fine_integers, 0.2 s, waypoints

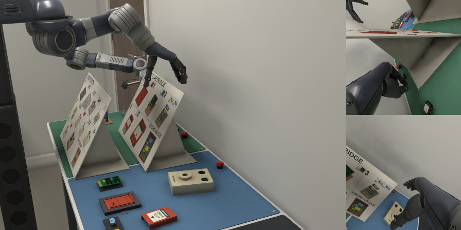R 392 -331 322, 0 0 -100, 100 0 0, 96, tips 15 -12 123, 21 106 124, 4 106 125, -13 107 122, -28 104 102. L 521 96 56, 32 -18 -93, 17 98 -13, 0, tips 15 -40 124, 17 -52 126, 6 -43 70, -10 -41 63, -21 -39 56. Base. Camera -41 -1546 666, 33 88 -34, 93 -37 -4
39201,-33103,32176,-22210,-22211,45,9600,1497,-1205,12306,2111,10566,12424,395,10633,12532,-1254,10669,12162,-2814,10436,10223,52096,9642,5648,2020,27831,-2234,0,1482,-4015,12425,1679,-5152,12560,623,-4328,7048,-972,-4057,6263,-2118,-3934,5630,0,0,0

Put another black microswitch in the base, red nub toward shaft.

39198,-33112,32174,-22216,-22215,54,9600,1492,-1200,12307,2112,10562,12425,393,10631,12533,-1256,10666,12164,-2815,10434,10224,53234,7332,6348,2598,27814,-2348,1075,1483,-2451,12427,1526,-6913,12610,623,-4328,7351,-972,-4057,6479,-2090,-3967,5777,-1,11,1
